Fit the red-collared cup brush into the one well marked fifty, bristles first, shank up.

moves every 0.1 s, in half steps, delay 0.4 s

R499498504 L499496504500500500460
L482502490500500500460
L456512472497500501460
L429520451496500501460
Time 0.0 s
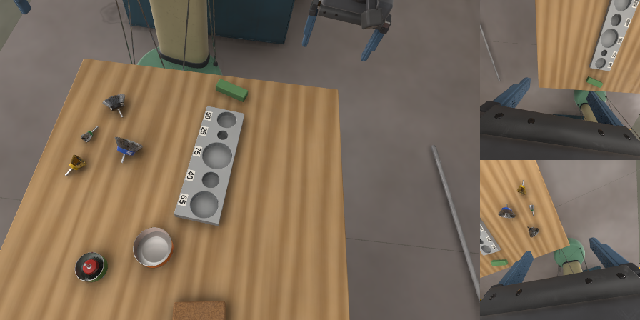C563 R388614387500600500403500525110e281575454 L556615369500600500403500525110e614589478

L416524440494500500460
L409526436494500500472e453432421
L407528435493500502500
L411526437493500502500
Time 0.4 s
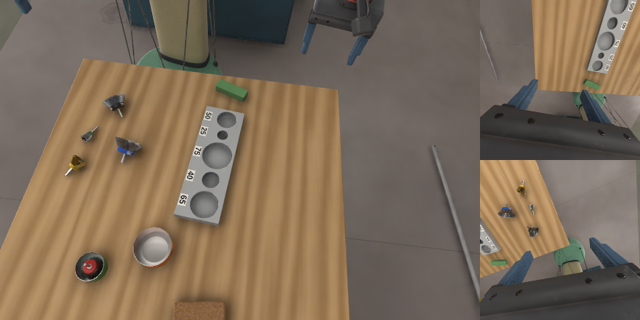C563 R388614388500600500403500525110e281575454 L551617365500600499403500525073e613586476

L413526437493500502500
L409526436493500502500e433456412
L409528434493500502500e429460413
L409526436493500502500e424466414
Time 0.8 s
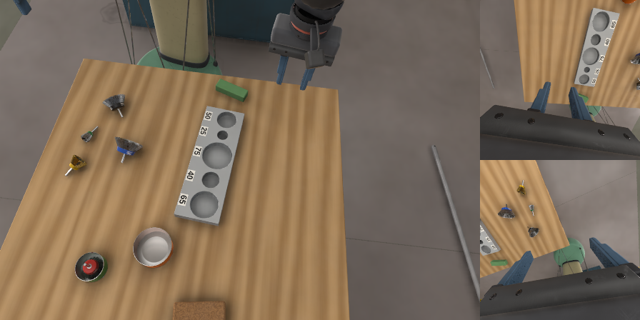C563 R388614387500600500403500525110e281575454 L533623352499600496403501525037e605574462

L409526436493500502500e422482413
L409526436493500502500e424506414
L409528434493500502500
L411528435493500502500
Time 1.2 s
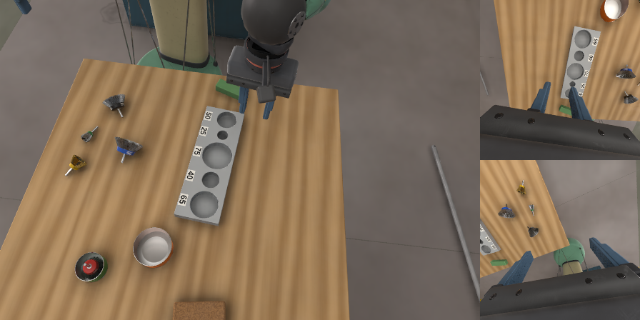C563 R388614387500600500403500525110e281575454 L514630338498600492403501525037e593566446

L409526434493500502500
L407526435493500502500e405504422
L409526436493500502500e400504425
L409524434493500502500e399512429
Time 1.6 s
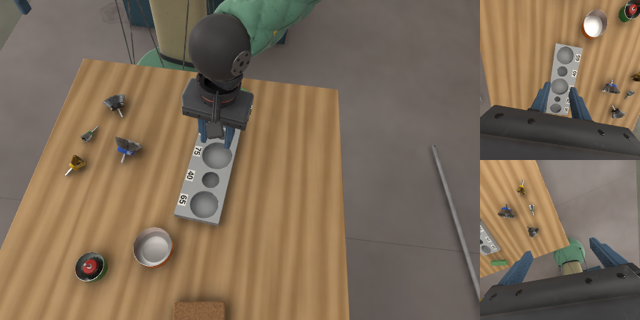C563 R388614387500600500403500525110e281575454 L496636324497599488403500525037e579564431

L411526435493500502500e396524430
L409526434493500502500e392524435
L411526437493500502500
L411524437491500501500
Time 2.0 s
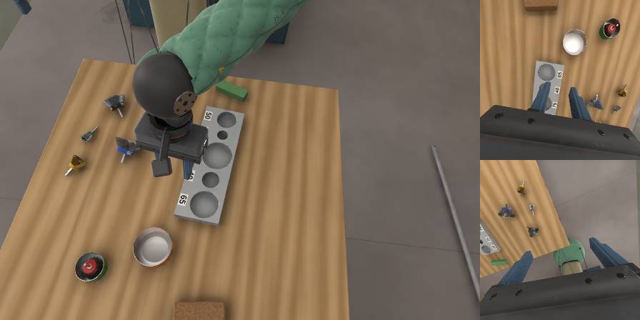C563 R388614387500600500403500525110e281575454 L480642311496599485403500525037e562564417

L409526434491500501500
L411528435493500502500e374546446
L409530436493500502500e369550451
L419534443493500502500e376552460
